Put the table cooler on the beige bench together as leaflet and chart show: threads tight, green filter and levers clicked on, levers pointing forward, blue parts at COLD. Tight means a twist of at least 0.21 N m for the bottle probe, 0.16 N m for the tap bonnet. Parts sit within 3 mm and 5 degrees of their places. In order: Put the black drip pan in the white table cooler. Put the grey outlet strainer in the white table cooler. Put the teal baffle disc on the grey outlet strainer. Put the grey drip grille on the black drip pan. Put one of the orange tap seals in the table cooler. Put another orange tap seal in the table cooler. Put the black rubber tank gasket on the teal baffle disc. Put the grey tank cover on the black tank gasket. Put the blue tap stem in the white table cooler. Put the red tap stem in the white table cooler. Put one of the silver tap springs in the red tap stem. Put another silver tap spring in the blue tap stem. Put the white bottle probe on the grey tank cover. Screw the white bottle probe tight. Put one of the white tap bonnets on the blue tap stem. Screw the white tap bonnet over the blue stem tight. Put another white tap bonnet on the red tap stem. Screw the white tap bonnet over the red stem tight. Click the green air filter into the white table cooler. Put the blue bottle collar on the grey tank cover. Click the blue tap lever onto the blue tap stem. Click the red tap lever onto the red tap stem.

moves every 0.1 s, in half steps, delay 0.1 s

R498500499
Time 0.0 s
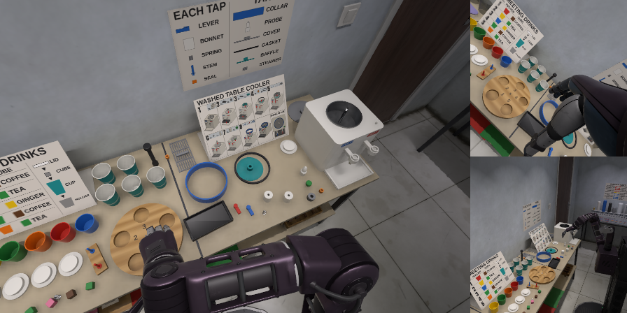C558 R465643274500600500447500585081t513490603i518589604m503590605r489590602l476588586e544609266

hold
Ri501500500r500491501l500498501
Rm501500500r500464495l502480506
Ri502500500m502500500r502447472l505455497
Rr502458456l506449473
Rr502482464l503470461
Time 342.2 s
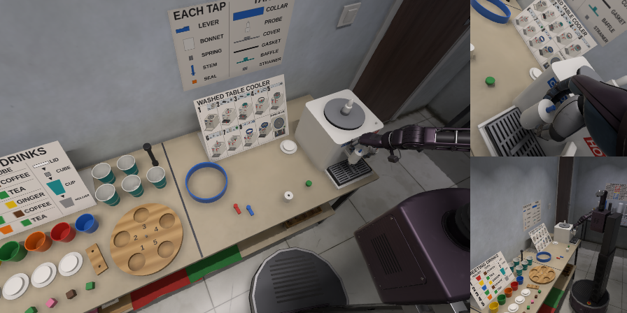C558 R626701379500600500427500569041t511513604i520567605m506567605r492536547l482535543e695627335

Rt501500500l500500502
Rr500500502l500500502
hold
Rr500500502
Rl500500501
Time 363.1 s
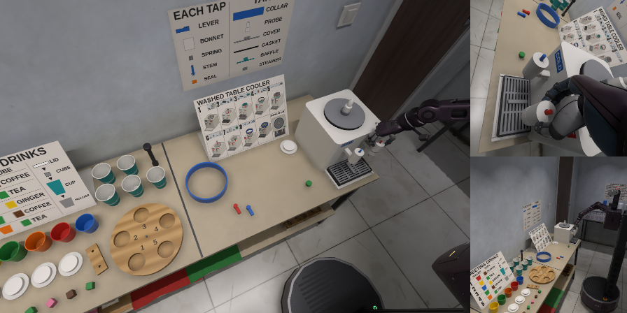C558 R648700389517598495406518530029t512518604i521560605m505560605r492534549l482534544e706616353

R498500499497578500500e516508492
R498500499498584499500e524540491
R501500498501598498500
R503498500501612498500t505518495i498492498r499501499l500500499
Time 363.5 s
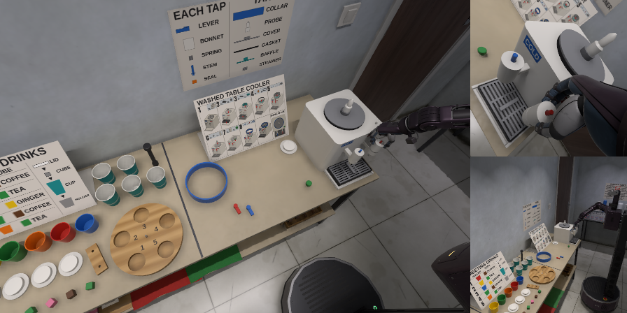C558 R648700389511598486438518576029t511518604i521560605m505561605r492535548l482535543e709617352

R503500500501618498500
R501500498500618500500e460514520
R501498498500618500500
R500500497498618499500
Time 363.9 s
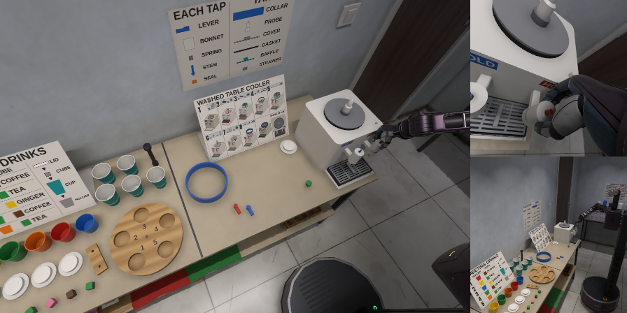C558 R648700389497598483512518598030t512518604i520560605m505560605r491535547l482535543e706622353

R501500496497616498500e420468532
R501500496498610496500
R500498497500594497500
R501498496498570499500
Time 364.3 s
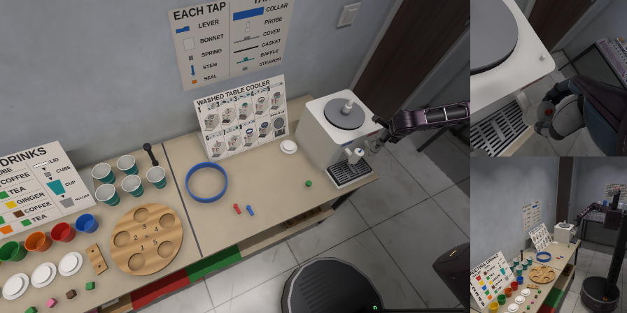C558 R648700389486598489577518562030t512518604i520560605m505561605r491535547l482535543e693619358

R500498497498538499500
hold
hold
Rt504515497i499493499m500492498r500501500e493490502
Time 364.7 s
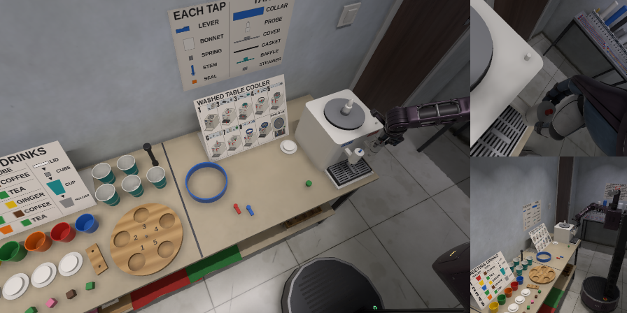C558 R648700389484598493589517542030t512518604i520560605m505560605r491535547l482535543e688619359

Rt501507499i500497499m500497499
Rt500499500i500501500m500501500r500499500
R498498499500492500500t500498500i500503500m500503500r500499500
R498498499500456500500t500496500i500505500m500504500
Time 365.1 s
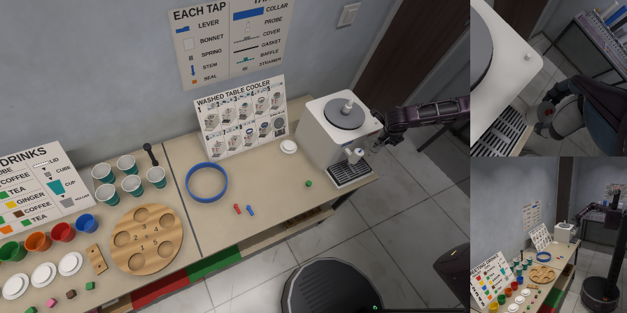C558 R648700389484598492589517542033t512516604i520561605m505562605r491535547l482535543e687618359

R498500499500414500500t500494500i500506500m500506500r500500502l500499503e532476491
R498500499500390500500t500496500i500504500m500504500r500499503
R497498498500386500500r500499506l501499505e569502479
R497498498500384500500l501500503e582530475
